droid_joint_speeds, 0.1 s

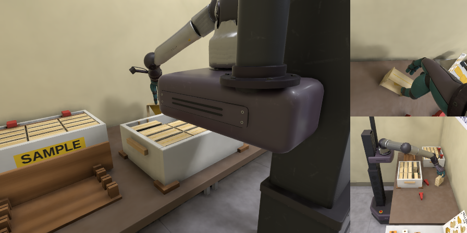R joints 45 78 57 79 64 -54 -86, 680 -180 908, 2 -2 -100, 73 -68 3, 46, tips 15 16 124, 23 77 125, 6 78 125, -10 41 66, -22 39 60. Torso joints 796. Base. Camera -186 383 1145, 75 -59 -31, -63 -78 -5

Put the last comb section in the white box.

[-0.02, 0.07, -0.04, -0.03, -0.06, 0.03, 0.04, 0.52, 0.000, 0.000, 0.000, 0.000, 0.000, 0.000, 0.000, 0.000, 0.000, 0.000, 0.000, 0.000, 0.000, 0.000, 0.000, 0.000, 0.000, 0.000, 0.00]
